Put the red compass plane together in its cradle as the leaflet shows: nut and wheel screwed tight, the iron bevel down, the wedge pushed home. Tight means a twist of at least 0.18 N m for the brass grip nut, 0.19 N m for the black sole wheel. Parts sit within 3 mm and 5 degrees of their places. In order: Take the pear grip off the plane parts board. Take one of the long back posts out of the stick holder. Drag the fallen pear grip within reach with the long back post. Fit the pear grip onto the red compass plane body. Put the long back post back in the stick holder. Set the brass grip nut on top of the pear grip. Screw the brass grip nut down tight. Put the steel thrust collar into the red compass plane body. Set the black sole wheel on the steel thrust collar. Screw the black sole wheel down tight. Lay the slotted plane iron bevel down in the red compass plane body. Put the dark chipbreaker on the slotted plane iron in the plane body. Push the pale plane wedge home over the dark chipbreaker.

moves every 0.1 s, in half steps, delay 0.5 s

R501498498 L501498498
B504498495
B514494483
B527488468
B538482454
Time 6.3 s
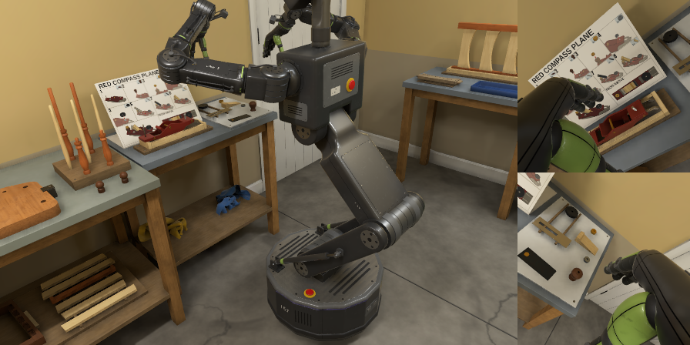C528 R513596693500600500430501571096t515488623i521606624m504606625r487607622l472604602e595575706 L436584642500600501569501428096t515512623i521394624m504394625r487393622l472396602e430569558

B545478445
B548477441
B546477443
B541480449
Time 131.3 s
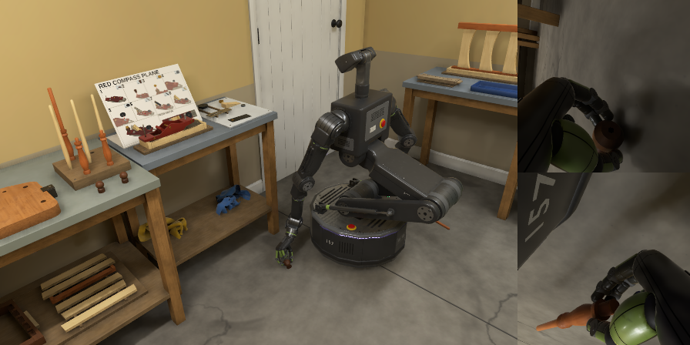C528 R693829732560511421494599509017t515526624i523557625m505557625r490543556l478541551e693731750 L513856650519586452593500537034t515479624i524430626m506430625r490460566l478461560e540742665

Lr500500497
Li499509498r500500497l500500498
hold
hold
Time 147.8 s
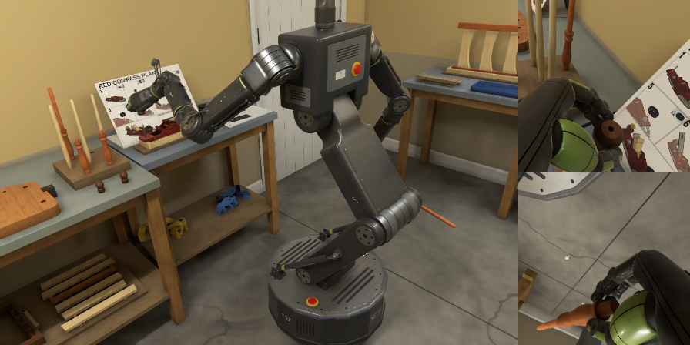C528 R633731612558511419494599509017t515526624i523557625m505557625r490543556l478541551e634634630 L371623633470564571591496542030t516476624i524431625m506431624r490457556l478458551e444617547

L493520495500528500500
L497518498500522500500t500484496m500507498
L498512499500514500500
L501508498500510500500
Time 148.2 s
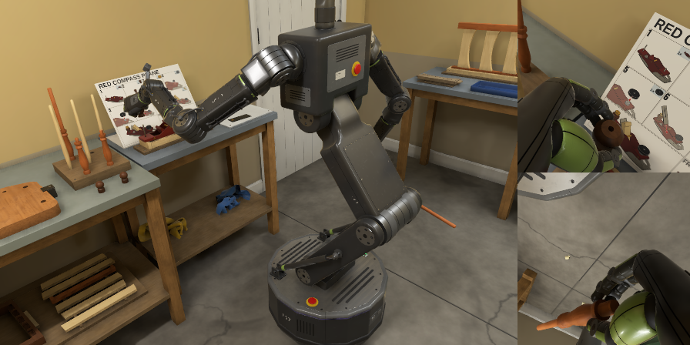C528 R633731612558511419494599509017t515526624i523557625m505557625r490543556l478541551e634634630 L370626633497564577600496508030t516476624i524431625m506431624r490457556l478458551e440612538

hold
hold
hold
hold
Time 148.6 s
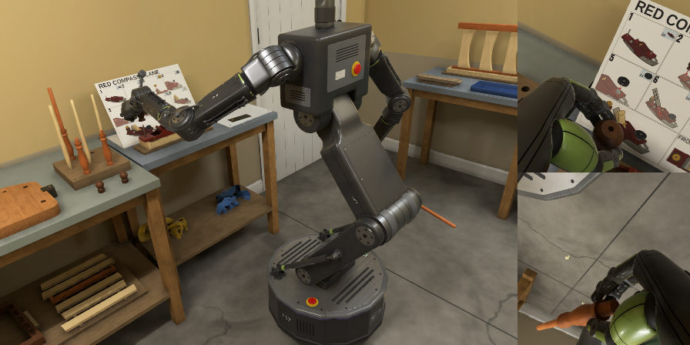C528 R633731612558511419494599509017t515526624i523557625m505557625r490543556l478541551e634634630 L369630632512563576599496487030t515476624i524431625m506431625r490457556l478458551e438609536

hold
L502498501
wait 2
L502498501
hold
Rt502528491i498485494
L501502498
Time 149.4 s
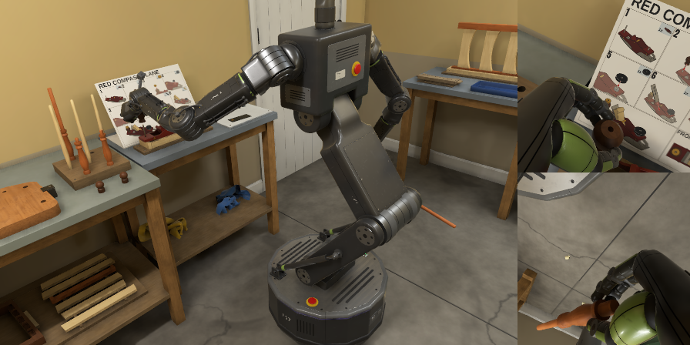C528 R633731612558511419494599509017t515526624i523557625m505557625r490543556l478541551e634634630 L369631632514563576599496485030t515476624i524431625m506431625r490457556l478458551e438609536

L500506497501500498500
L498508496500500497500
L500506497
L501504498
L501504498
L501504498
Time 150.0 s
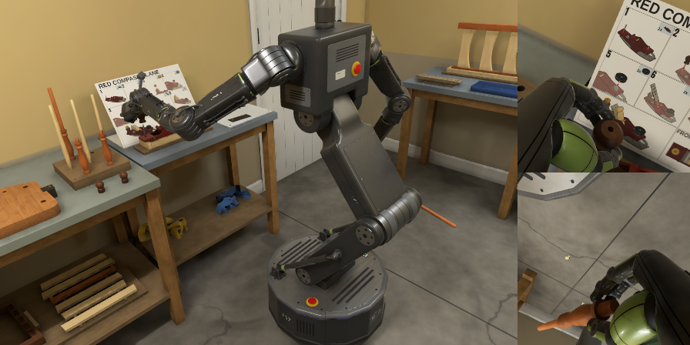C528 R633731612558511419494599509017t514526624i524557625m505557625r490543556l478541551e634634630 L369632632514563576599496485030t515476624i524431625m506431625r490457556l478458551e438609536

L500504500
L500502500
Rt504528490i496485493 L500502500
L501502498
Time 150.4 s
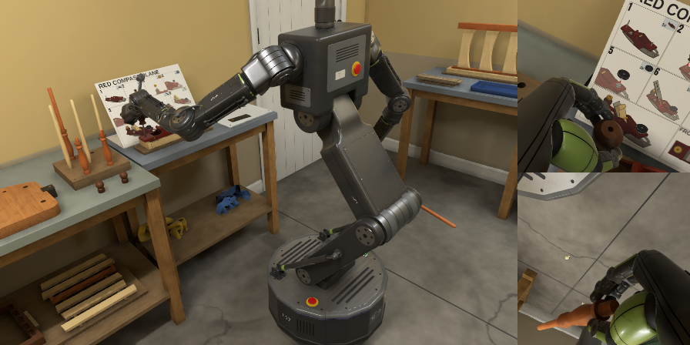C528 R633731612558511419494599509017t514526624i524557625m505557625r490543556l478541551e634634630 L369633632515563576599495485030t515476624i524431625m506431625r490457556l478458551e439610536

L503504500
L502504501
L500504500
hold
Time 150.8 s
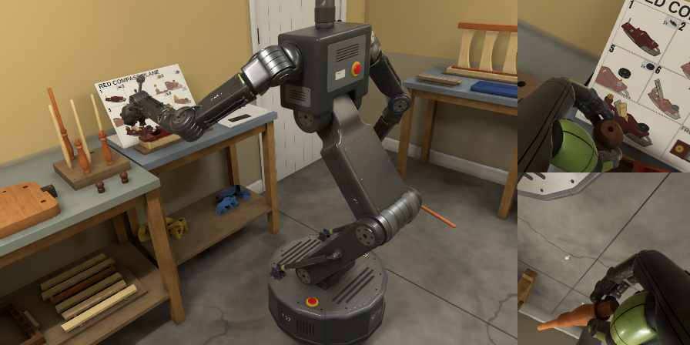C528 R633731612558511419494599509017t514526624i524557625m505557625r490543556l478541551e634634630 L369634632515563576599495485030t515476624i524431625m506431625r490457556l478458551e439610536

hold
hold
L502500501
L502506501
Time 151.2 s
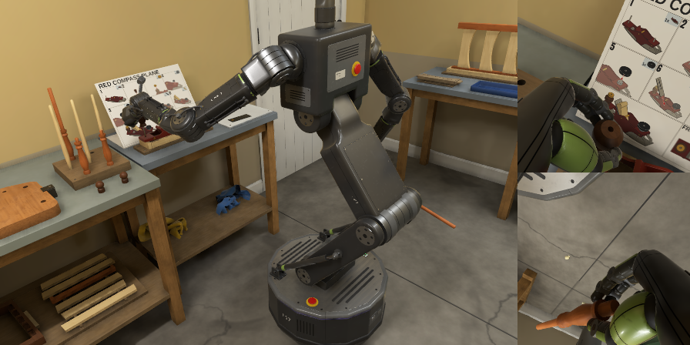C528 R633731612558511419494599509017t514526624i523557625m505557625r490543556l478541551e634634630 L369635632515563576599495485030t515476624i524431625m506431625r490457556l478458551e439610536

L502510501
L501510498
L501510498
L500510500501500498500
L500508500
L500508500
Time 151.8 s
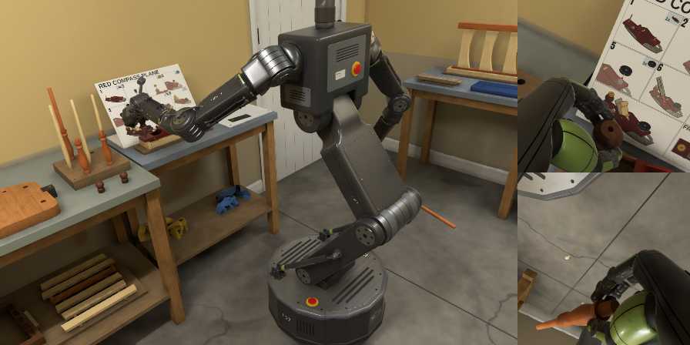C528 R633731612558511419494599509017t514526624i523557625m505557625r490543556l478541551e634634630 L369637632515563576599495485030t515476624i524431625m506431625r490457556l478458551e439611537

L501510498
L501510498
L500508500
L500508500
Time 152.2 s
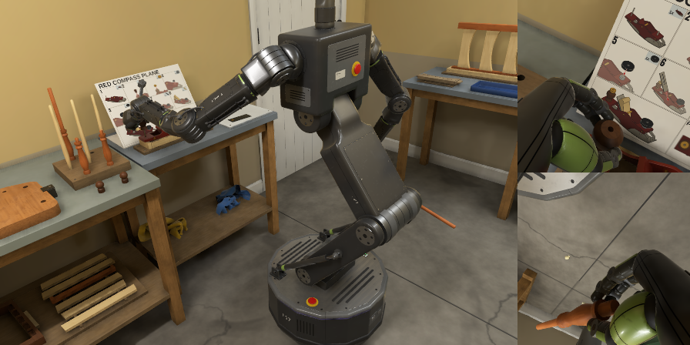C528 R633731612558511419494599509017t514526624i523557625m505557625r490543556l478541551e634634630 L369639632515563576599494485030t515476624i524431625m506431625r490457556l478458551e440612537

L502510501
L502510501
L501510498
L501510498
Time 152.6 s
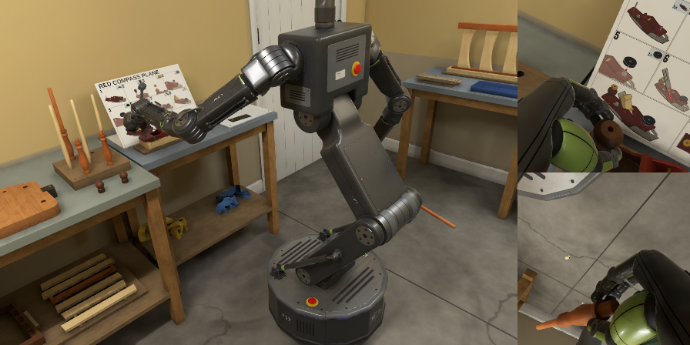C528 R633731612558511419494599509017t514526624i523557625m505557625r490543556l478541551e634634630 L369641631515563576599494485030t515476624i524431625m506431625r490457556l478458551e440612537

L500510500498500499500
L500510500
L502508501
L502508501
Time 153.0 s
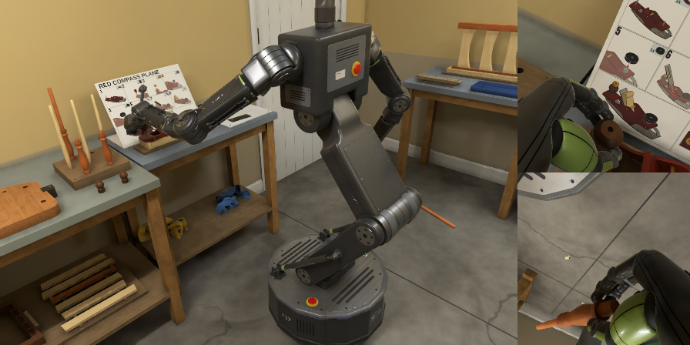C528 R633731612558511419494599509017t514526624i523557625m505557625r490543556l478541551e634634630 L369644632515563576599494485030t515476624i524431625m506431625r490457556l478458551e441613538

L500506500
L501504498
hold
hold
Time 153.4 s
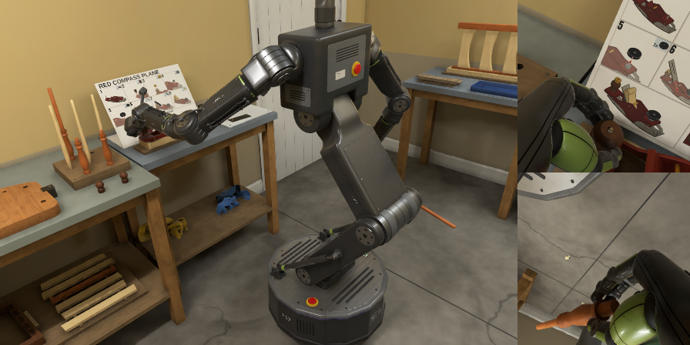C528 R633731612558511419494599509017t514526624i523557625m505557625r490543556l478541551e634634630 L369646631516563576599494485030t515476624i524431625m506431625r490457556l478458551e441614539

Rt505528491 L500498500t502487497i499507498m500506498
Lt501495499i499503499m500502499
Lt500501500i500499500m500499500
Lt500503500i500497500m500497500
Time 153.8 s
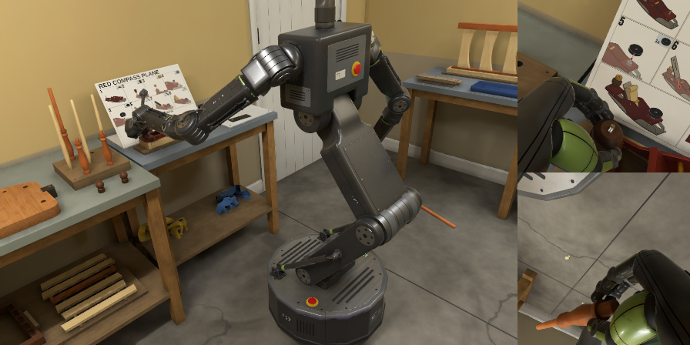C528 R633731612558511419494599509017t514526624i523557625m505557625r490543556l478541551e634634630 L369648631516563576599494485030t515476624i524431625m506430625r490457556l478458551e441614539

Lt500505500i500495500m500495500
Lt500512500i500487500m500487500r500501502l500500502
Lt500510500i500490500m500490500r500502506l501502505
Lr500501505l500501503
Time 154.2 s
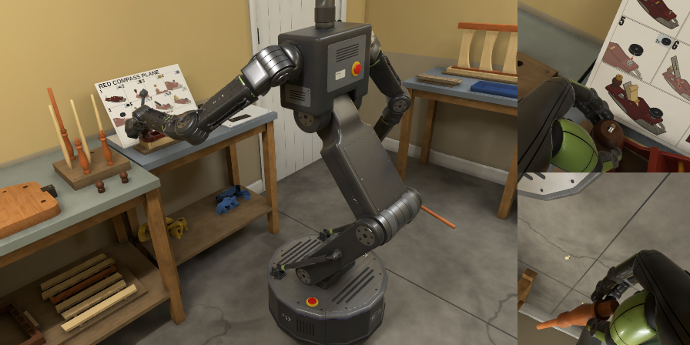C528 R633731612558511419494599509017t515526624i523557625m505557625r490543556l478541551e634634630 L369648631515563576599494485032t515477624i524430625m506430625r490457556l478458551e441614539

Lt500502500r500501503l501502505
Lr500502504l500501504
hold
hold
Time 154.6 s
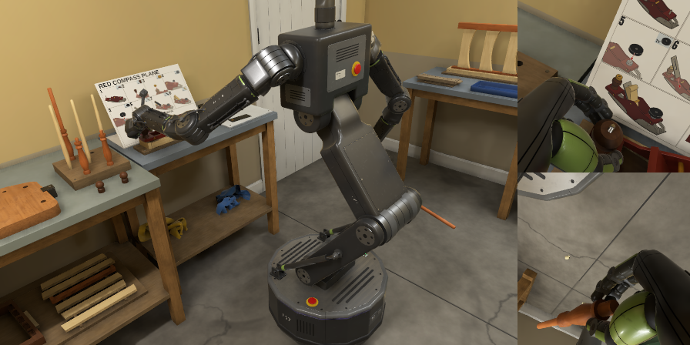C528 R633731612558511419494599509017t515526624i523557625m505557625r490543556l478541551e634634630 L369648631516563576599494485043t515482624i524424625m506424625r490457556l478458551e441614539

R493494520501496496500 L498482499t501495500i500505500m500504501r500499503l501500501
R487490542501492488500t503528490 L498464496502500501500r500499502
R481484568503488482500 L499448494t500495500i500505500m500504500
R479478588505482479500 L501438491t500496500i500505500m500505500e486476478
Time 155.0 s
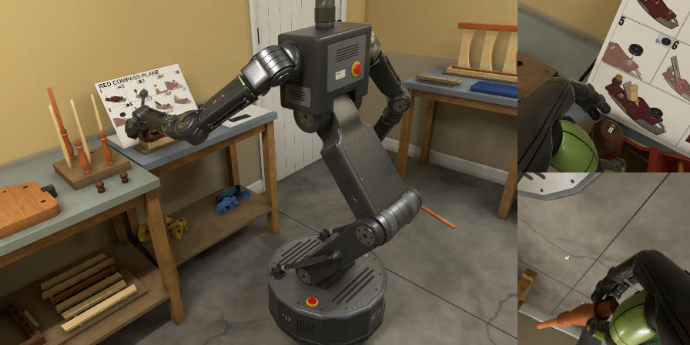C528 R633731612558511419494599509017t515526624i523557625m505557625r490543556l478541551e634634630 L369648631516563576599494485056t514489624i524418625m506418625r490459562l478460557e441614539

R481468612509474474500 L499424477500498500500t500501500i499500500m500501500
R485462627512470469500 L504420466501494498500t500496500i500502500m500503500r500500499
R487454631516468467500 L528426481500500500500t500498500r499500500
R490450631520466468500 L550432506499510502500t500494499i500504499m500503499r500500499
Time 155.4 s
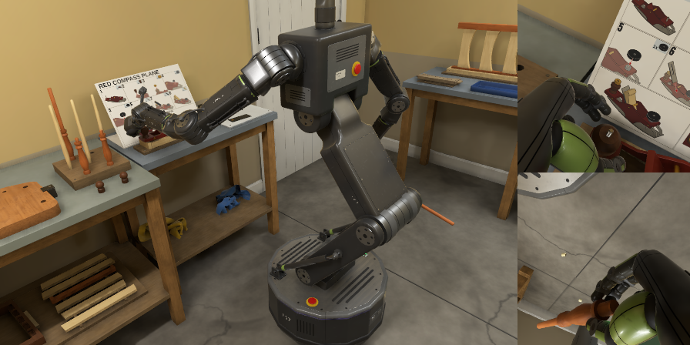C528 R632730616561509421498600509017t515526624i523557625m505557625r490543556l478541551e632635632 L369644631515563576599494485050t515486624i524421625m506420625r490460566l479461559e441613538

R493446627525464469500 L558438529499518502500t500501500i500501500m501500500r500500501
R494442626526462467500 L557436543500522503500t500495500i500502500m500503500r500500499
R495440624529458467500 L556436550501524506500t500501501i500499501m500500501r500500501
R498440616530454468500t502528490 L553434546501522506500
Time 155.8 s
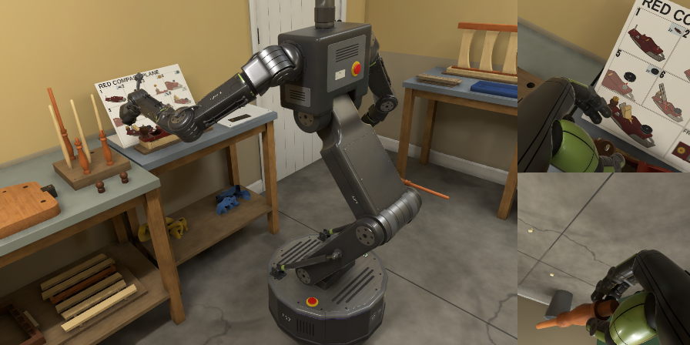C528 R628724640574501433514598517017t515526624i523557625m505557625r490543556l478541551e623637643 L369629627514563577599494488045t515484624i523424625m506423625r490460566l479461559e438608531

R500446603529450469500 L554430541501522506500t500502500i500499500m500499500
R499454590527446473500 L557428538500524507500
R487456584524442473500 L558430536500524507500
R472456581522442476500 L560430533501524508500
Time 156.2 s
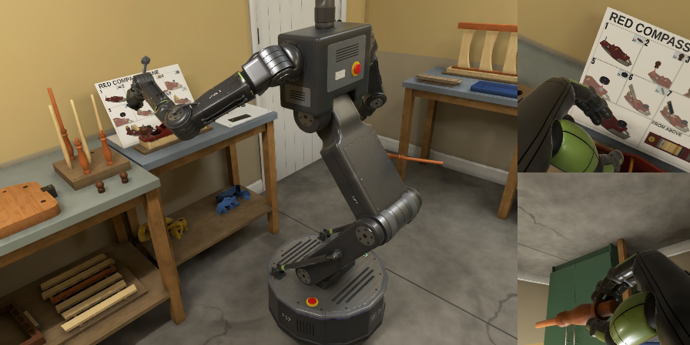C528 R627712669588491454530587540017t515526624i523557625m505557625r490543556l478541551e615635654 L381616632521564574597495477039t515480624i524426625m506426625r490460566l479461559e437605529

R458452573520442475500 L562432530500524510500
R445448567521442473500 L563430525497524510500e489468526
R429444558523442475500 L565430522496524512500
R419442548523442475500 L569432517498526513500
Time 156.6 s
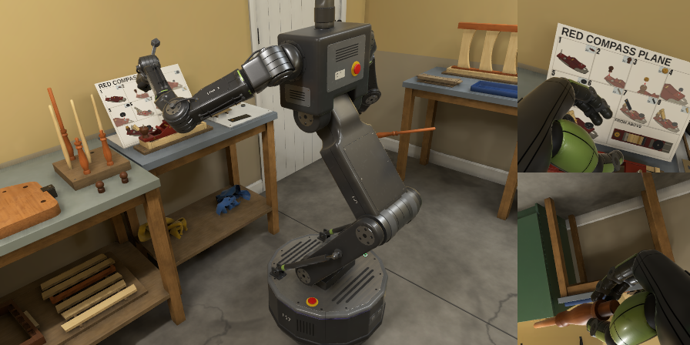C528 R627700694596477484527568568017t515526624i523557625m505557625r490543556l478541551e611633660 L393601641530565570592500461039t515480625i524426625m506426625r490460566l479461559e435601536

R410438534524444473500 L570434513497526515500
R404438520527446473500 L572434510494526515500
R397438503530446472500 L575436505494526515500
R392438489531448473500e485502504 L577438499493528517500
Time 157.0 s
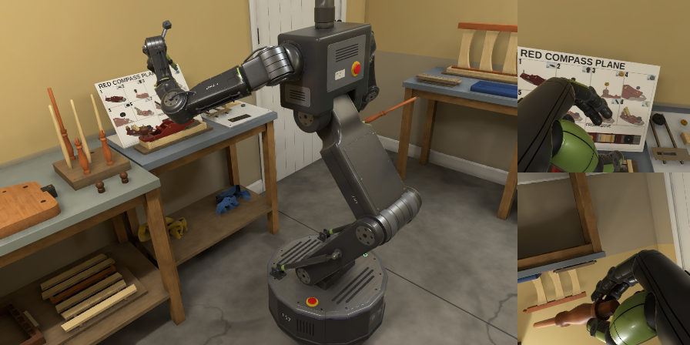C528 R616687714587456523501549587017t515526624i523557625m505557625r490543556l478541551e608631664 L408585649538569562582507443040t515481624i524426625m506426625r490460566l479461559e432594544

R390440471536450474500e493510490 L577440491490528520500
R392442455537450475500e501516481 L581442487491528523500
R395446437537452475500e506518475 L583446480488528523500
R398450422542454476500e505520472 L582450475487528525500
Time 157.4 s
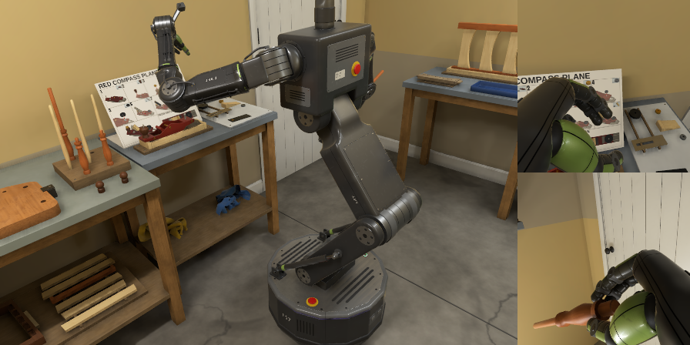C528 R595673722562435544471534590017t514526624i523557625m505557625r490543556l478541551e605630667 L424571651541575552568513428040t515481624i524426625m506426625r490460566l479461559e430586551

R406458408542456479500e506522467 L580454467486528527500
R414462400543458481500e508524464 L580460461483528530500
R424468389543460484500e504520466 L578462453480528532500
R434478379542462486500e494514481 L573468449480526532500e511430513
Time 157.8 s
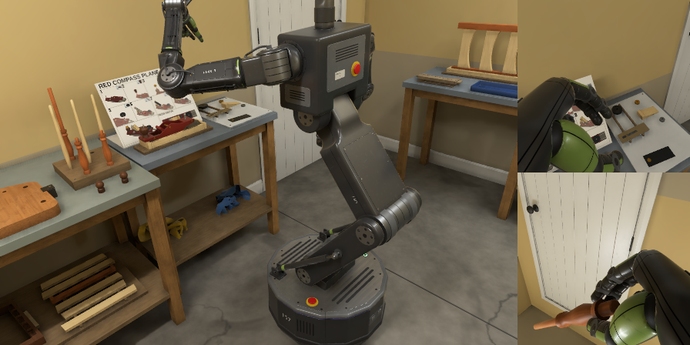C528 R572661717535417543447520582017t514526624i523557625m505557625r490543556l478541551e605631665 L438561650538583540552516416040t515481624i524426625m506426625r490460566l479461559e430579556

R442488375537468490500 L559476451482522529500e509428491
R443496373531474495500 L543484457484518523500e508434481
R424502382517482497500 L528488464486512517500e509448484
R403502394506486499500 L520492472489508512500e508462489
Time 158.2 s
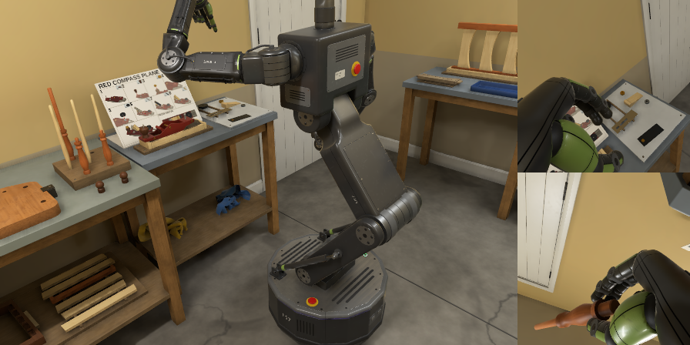C528 R551650697511403523424507564017t514526624i523557625m505557625r490543556l478541551e606636659 L456552643526594523530515406040t515481624i524426625m506426625r490460566l479461559e431567562

R387494407502488501500 L514494480494506508500e505474489
R382482421500488503500 L509496487497502505500e504482491
R380470427500486503500e409508477 Le502490494
R380462431502484501500
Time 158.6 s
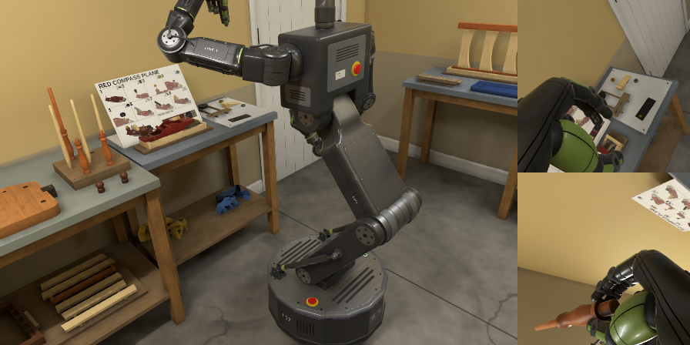C528 R537647670502400497410497544017t514526624i523557625m505557625r490543556l478541551e603639655 L468547632507600506511506401040t515481624i524426625m506426625r490460566l479461559e433552561

R378454437500486500500
R381452440500486497500
R398454450500488497500
R418460464500492497500
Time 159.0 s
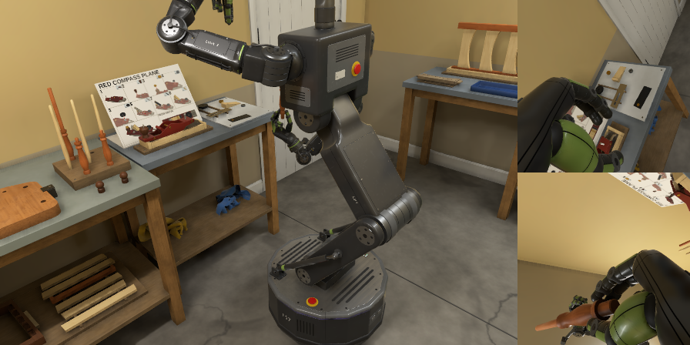C528 R513646649503400495406495535017t514526624i523557625m505557625r490543556l478541551e587644647 L471546628500600500507500400040t515481624i524426625m506426625r490460566l479461559e435546559

R439468476498496496500
R456474483498498496500e461484499
R473482490500498497500e470484508
R485488494e482490504
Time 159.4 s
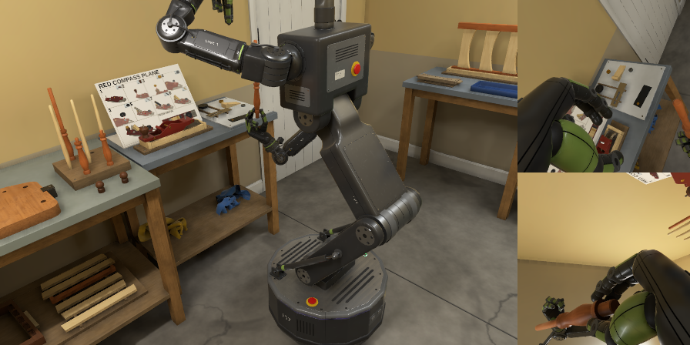C528 R486637635505400495403494524017t514526624i523557625m505557625r490543556l478541551e566644641 L471546627500600500507500400040t515481624i524426625m506426625r490460566l479461559e435545558

Re492496501
R501496498
hold
hold
